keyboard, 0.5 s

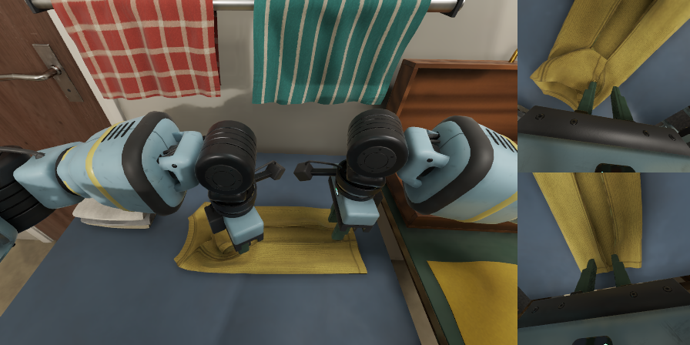R 155 391 232, 0 100 -1, 5 1 100, 28. L -38 390 203, 0 100 0, 44 0 -90, 28. Base. Head 3 46. Camera 1241, 0 72 70, 100 0 0

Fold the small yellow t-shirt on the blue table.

B 0 48 0.0
